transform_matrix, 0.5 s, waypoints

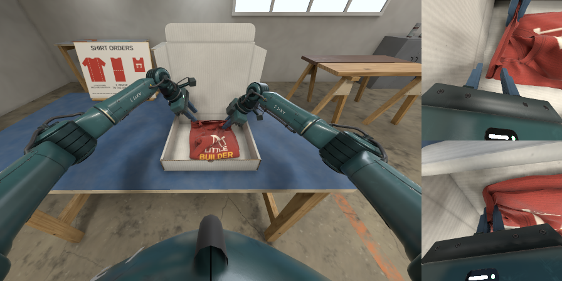R 638 -64 44, 23 48 -85, -96 -1 -26, 7. L 655 75 90, 27 -48 -84, -95 0 -31, 40. Base. Head 0 42. Camera 113 0 424, 74 0 -67, 0 -100 0
right matrix: 0.136 -0.964 0.228 0.638 -0.879 -0.011 0.476 -0.064 -0.456 -0.265 -0.850 0.044; gripper: 0.007
left matrix: -0.143 -0.952 0.272 0.655 -0.879 -0.005 -0.478 0.075 0.456 -0.307 -0.835 0.090; gripper: 0.040
base: 0.000 0.000 0.000
head: 0.001 0.733

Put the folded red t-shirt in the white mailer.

right matrix: 0.135 -0.964 0.227 0.638 -0.880 -0.011 0.476 -0.064 -0.456 -0.265 -0.850 0.044; gripper: 0.004
left matrix: -0.057 -0.991 0.119 0.612 -0.879 -0.007 -0.477 0.044 0.474 -0.131 -0.871 0.103
